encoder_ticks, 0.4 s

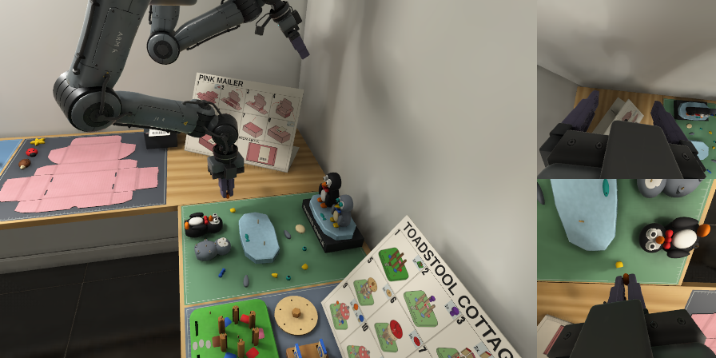R joints -33 4 -36 99 38 -64 71, 136 -88 858, 0 0 -100, -96 -29 0, 11. L joints -18 0 0 139 4 -87 -4, 410 252 1180, 56 0 -83, 0 -100 0, 94. Torso joints 683. Base. Camera 107 -920 1514, 15 79 -59, 99 -15 5
1667,2096,1639,3172,2483,1323,2852,11,1849,2043,2050,3625,2092,1059,1999,94,683,0,0,2048

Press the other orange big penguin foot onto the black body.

1468,2122,1745,3250,2367,1444,2960,0,1850,2044,2049,3626,2092,1057,2001,94,682,0,0,2048
